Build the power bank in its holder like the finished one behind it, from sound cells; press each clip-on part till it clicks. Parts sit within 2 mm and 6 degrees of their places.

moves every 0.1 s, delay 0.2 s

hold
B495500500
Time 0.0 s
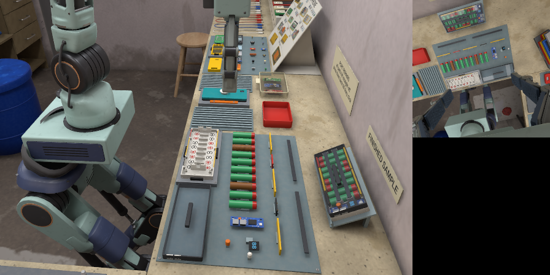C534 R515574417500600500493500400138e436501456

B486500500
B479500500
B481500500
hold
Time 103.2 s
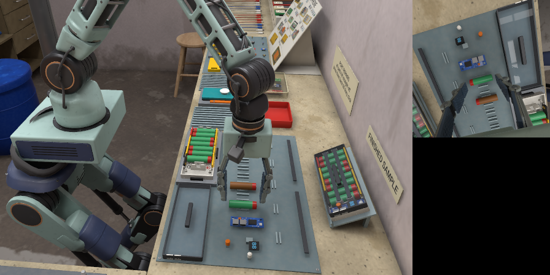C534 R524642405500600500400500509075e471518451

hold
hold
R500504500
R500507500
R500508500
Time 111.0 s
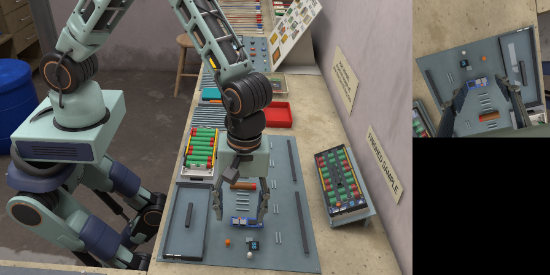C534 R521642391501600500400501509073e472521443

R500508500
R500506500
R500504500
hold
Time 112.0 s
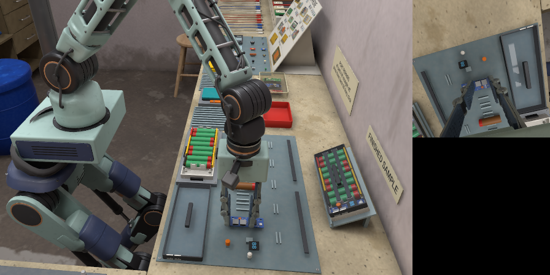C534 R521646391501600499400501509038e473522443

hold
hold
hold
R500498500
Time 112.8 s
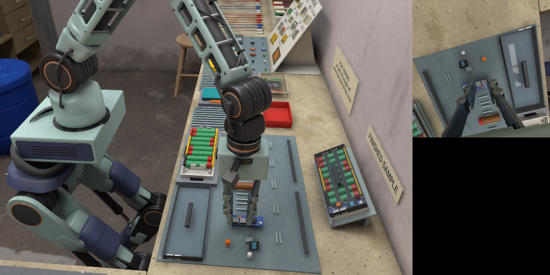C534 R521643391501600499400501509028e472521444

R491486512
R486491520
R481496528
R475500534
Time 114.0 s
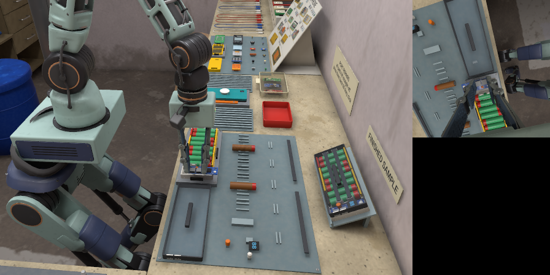C534 R493637428501600498400501509028e442503460

R497501505
hold
hold
hold
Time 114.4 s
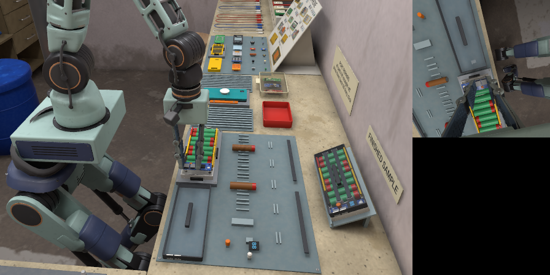C534 R492638430500600499400500509028e440503460

hold
R500504500
R500507500
R501507500
R500507500
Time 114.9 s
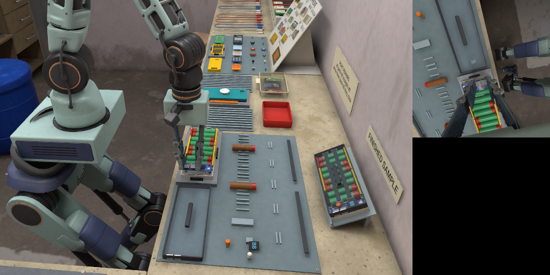C534 R492639429500600499400500509028e442503460

R500506500
R500505501
R500503501
R500502500
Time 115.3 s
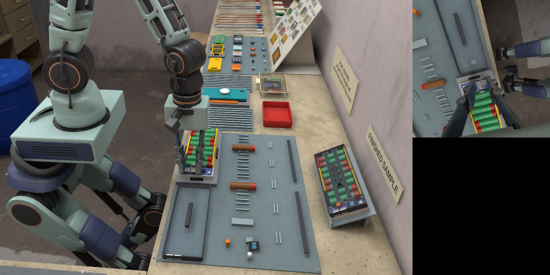C534 R492642430500600499400501509028e444504460

R500501500
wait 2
R500501500500500500510
R500501500500500499507
hold
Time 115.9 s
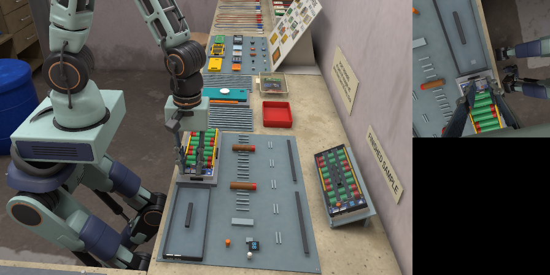C534 R492642430500600499400500509028e445504460

R499501500500500500500
R500498500
R500495500
R500491499
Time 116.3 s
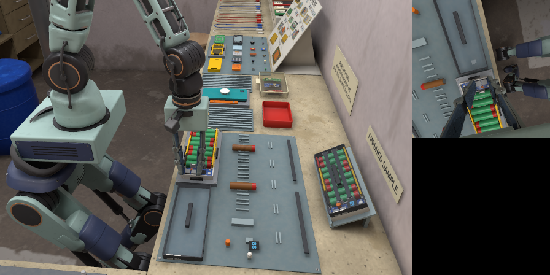C534 R492642430501600499400501509035e444504460

R501488497501500500500
R505490492502500500500
R510495485504500500500
R515499476506499500500
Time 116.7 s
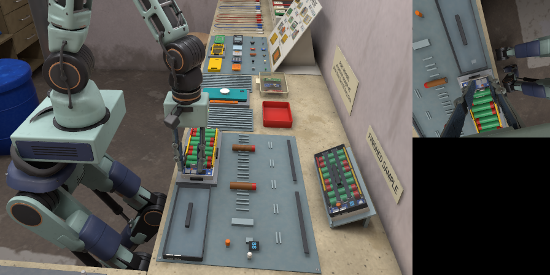C534 R493638428501600500400501509035e442503460

R520500467508499500500
R524500460510499499500
R527500455511498499500
R528500452512498499500
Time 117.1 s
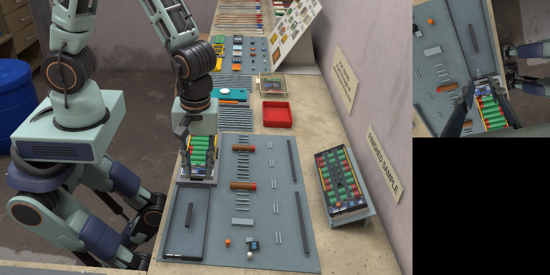C534 R500637417501599510400500508035e455509452

R529501452512499498500
R529501453512499498500
R529500453511499498500
R527503457510499498500
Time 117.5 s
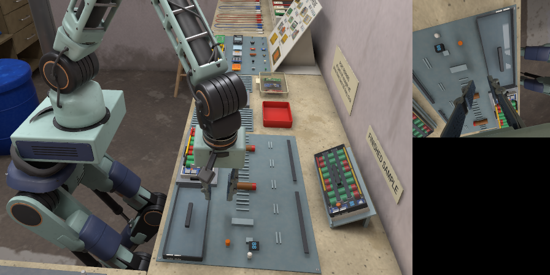C534 R513637396501596529400500506035e471524432

R524507461509499498500
R518510470507500499500
R513510479505500499500
R508509488
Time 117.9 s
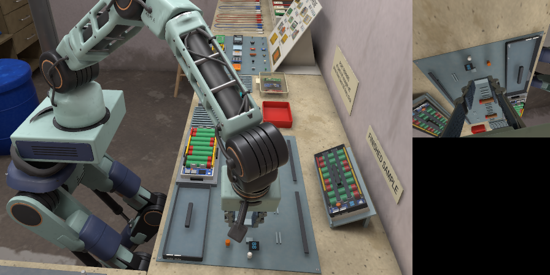C534 R525640377501589545400500504035e477545413

R504506494501501499500
R502502498
R501501499
hold
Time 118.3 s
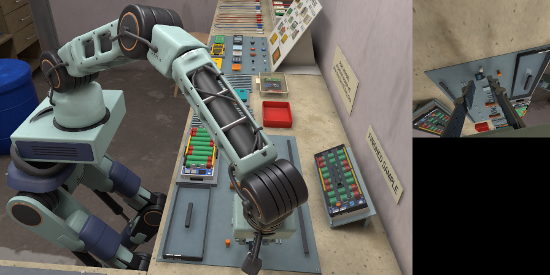C534 R527643373502588548400501504035e478552408

hold
hold
R500504500500500500495
R500509500
R501511500
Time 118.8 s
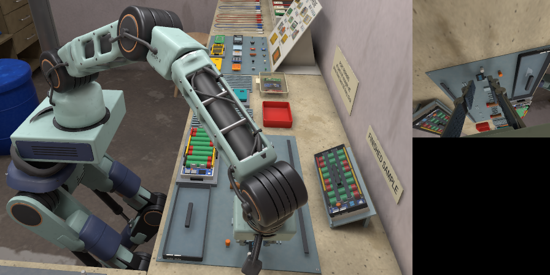C534 R527643373503588548400501504035e478552408

R501509500
R500506500500500501500
hold
R500501500500500500500
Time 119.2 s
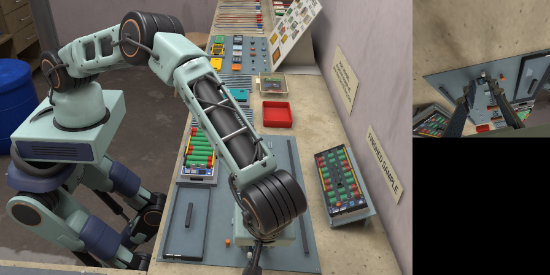C534 R528647373503588548400501504030e479555407

hold
hold
hold
R500500500500500500470
hold
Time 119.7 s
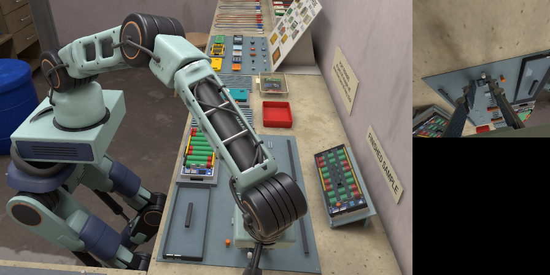C534 R527648373502588548400500504030e479555407

hold
hold
hold
hold
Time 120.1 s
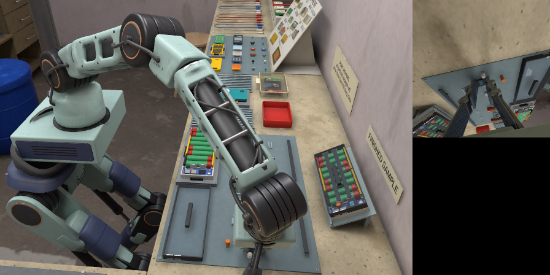C534 R527648373502588548400500504020e479555407

R500497500
R500491500
R500484501
R499477502
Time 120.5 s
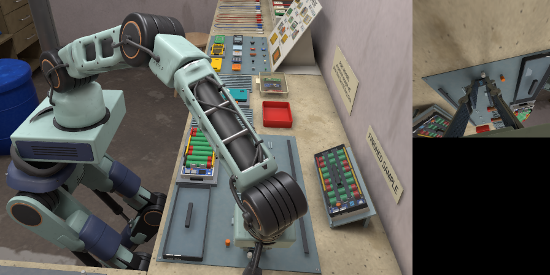C534 R527645373502588548400500504020e479554407

R497474506499500500500
R494474513497500500500
R490479522494500501500
R485487531492501502500
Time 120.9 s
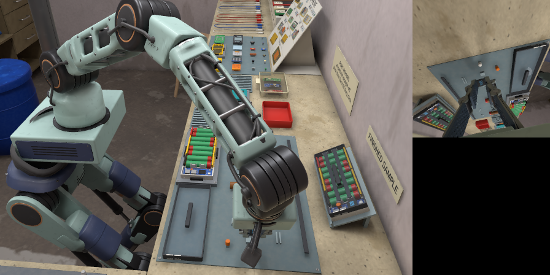C534 R526634378503590544400501504020e476544412

R482494539491501502500
R478498546489501501500e483454554
R476499550487501501500e477457555
R475500550487501502500
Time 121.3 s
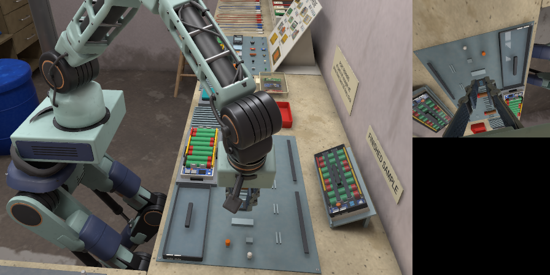C534 R518632393503595532400501506020e470524432

R475501550488501502500
R476502550488501502500
R478504546489501502500
R481509540491501502500
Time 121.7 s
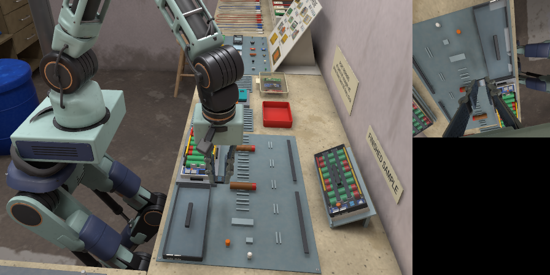C534 R507632415502599512400501508020e455509453

R485512531493501501500
R489512522495500501500
R494509513497500501500
R497506506
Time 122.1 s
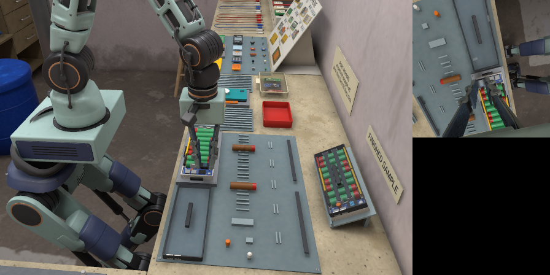C534 R500637429501600499400501508020e446505461

R499503502
hold
hold
hold
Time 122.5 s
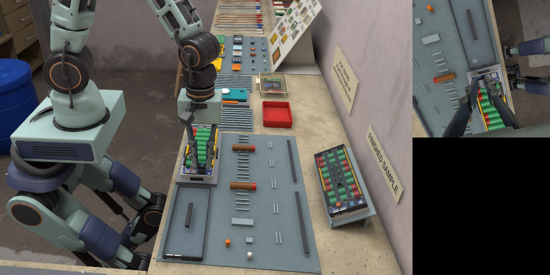C534 R499638430500600499400500509020e446505461

R500504500
R501508500
R501508500
R500506500
hold
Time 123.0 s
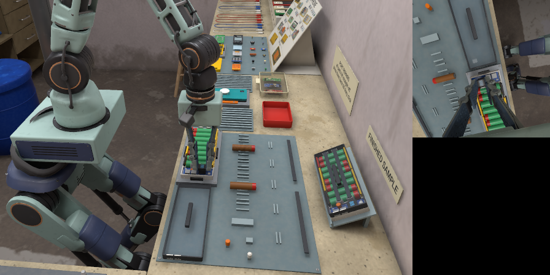C534 R500641430500600499400500509020e449506461

R500502500
hold
hold
R500501500500499500510
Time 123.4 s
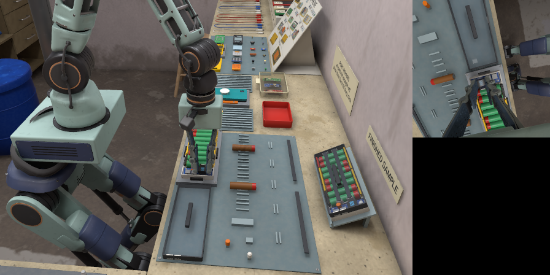C534 R500642430500600499400501509020e449506461

R500501500500499500506
hold
hold
R500499500
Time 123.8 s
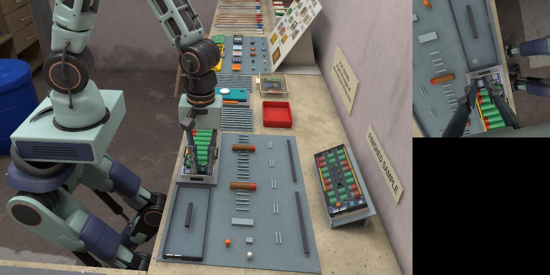C534 R500642430501600499400501508026e449506461

R500495500
R505493500
R512495499
R514500499
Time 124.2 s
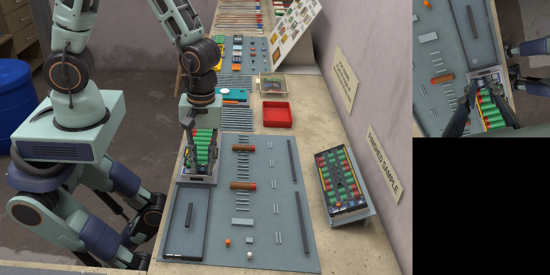C534 R500640430501600499400501508026e448506461

R509503499
R503505499
R501508499
R500509500
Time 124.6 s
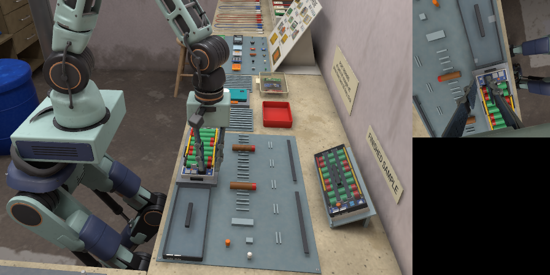C534 R504640430500600499400500508026e452507462

R500509500
R500507500
R501503500
R501501500
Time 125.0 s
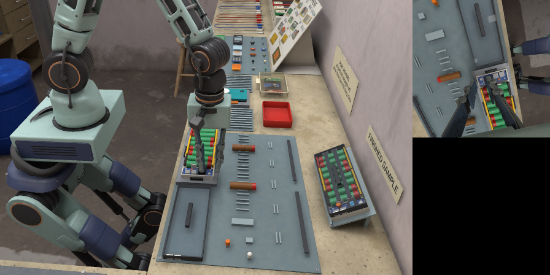C534 R504641430500600499400500508026e453507462

R500501500
hold
hold
R500498500500500500492
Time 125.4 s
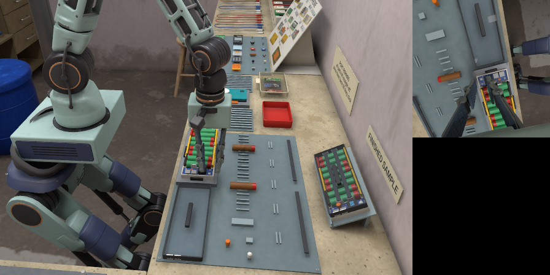C534 R504641430500600499400500508026e452507462

R500495499
R501493495
R501492491
R503495482
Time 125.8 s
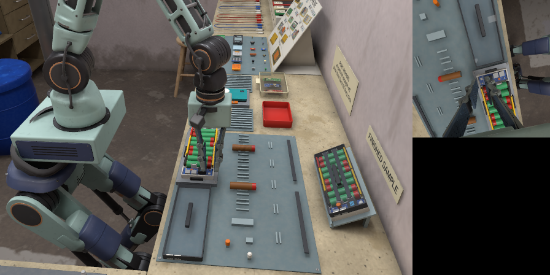C534 R504639430500600499400500508018e451507461

R505498473
R506501463500501500500
R506500455
R507500449
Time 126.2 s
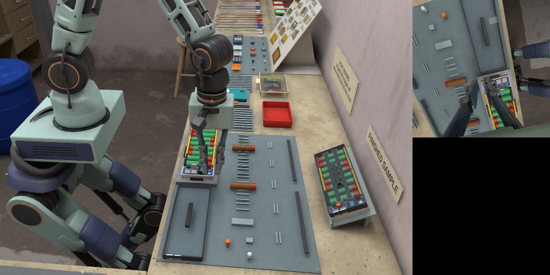C534 R507638418500600499400500508018e455508458

R508500446
R509501446
R508501450
R507504455
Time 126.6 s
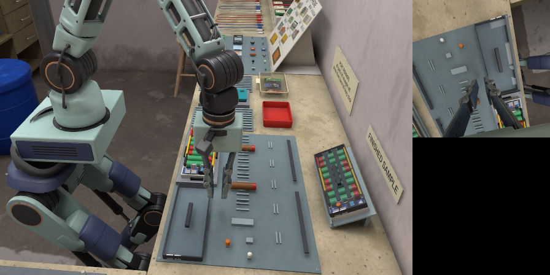C534 R510638398500600500400500509018e464515447

R505508462
R504509473
R503508482
R502506491
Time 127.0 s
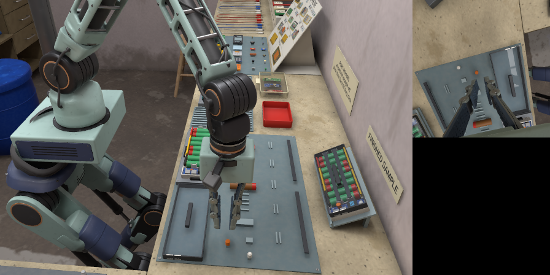C534 R513640378500600500400500509018e471522437

R501504496
hold
hold
hold
